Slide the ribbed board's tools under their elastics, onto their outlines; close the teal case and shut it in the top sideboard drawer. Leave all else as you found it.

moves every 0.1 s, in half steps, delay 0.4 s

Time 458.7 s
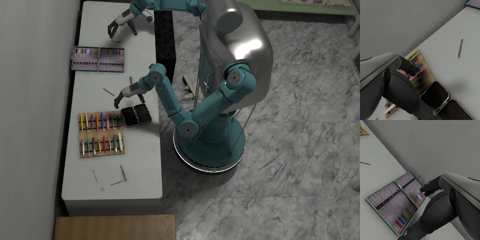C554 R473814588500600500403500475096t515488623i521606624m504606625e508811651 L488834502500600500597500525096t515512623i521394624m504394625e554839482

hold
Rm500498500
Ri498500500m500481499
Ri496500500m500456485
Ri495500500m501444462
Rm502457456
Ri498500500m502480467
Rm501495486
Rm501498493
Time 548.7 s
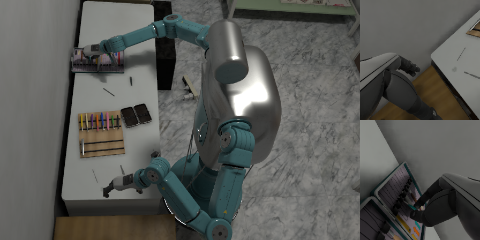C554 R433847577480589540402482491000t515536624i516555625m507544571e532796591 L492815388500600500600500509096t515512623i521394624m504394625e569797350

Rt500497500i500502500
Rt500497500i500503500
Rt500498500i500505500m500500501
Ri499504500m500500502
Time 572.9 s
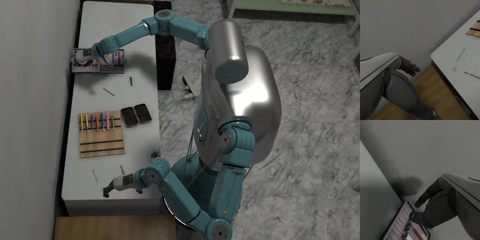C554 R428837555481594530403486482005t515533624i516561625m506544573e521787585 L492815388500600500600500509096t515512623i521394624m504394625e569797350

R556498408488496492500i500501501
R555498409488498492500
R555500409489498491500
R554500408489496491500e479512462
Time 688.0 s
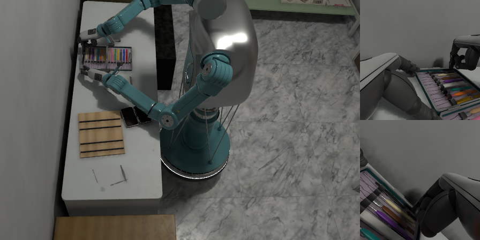C554 R424846592472596506404472492000t521544580i517546624m506543575e506801649 L443848560490557581599508507096t515512623i521394624m504394626e535830485

R502504466e490502477
R503502462i500502501e488500475
R503502468
R502502479
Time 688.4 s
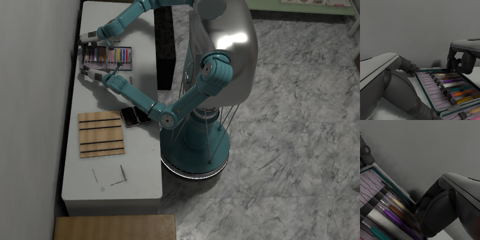C554 R424849590472596506404472492000t521544580i517546624m506543575e506802648 L443848560490557581599508507096t515512623i521394624m504394626e535830485

Ri500501500
Lm500500499
Ri500499500
R500500500i500499500
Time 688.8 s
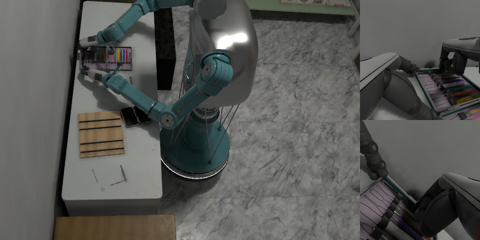C554 R425849583472596506404472492000t521544581i517548625m506543575e504803643 L443848560490557581599508507096t515512623i521394624m504394626e535830485

R500492506i499502501
R499484517i500499500
R503486538
R509494557
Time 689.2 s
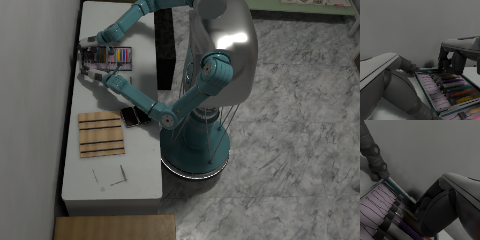C554 R425849582472596506404472492000t521544581i517549625m506543575e504803642 L443848560490557581599508507096t515512623i521394624m504394625e535830485

R510500564500498500500
R509502560
R507510537
R504516510
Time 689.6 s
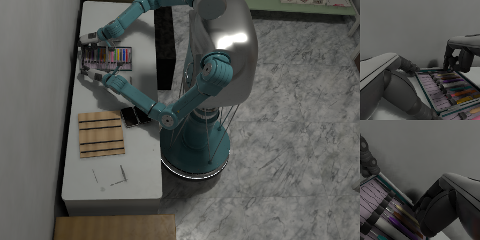C554 R425847588472596506404472492000t521544581i517548625m506543575e505802646 L443848560490557581599508507096t515512623i521394624m504394625e535830485

R501514486e493502490
R503506470
R503502468
R503502468
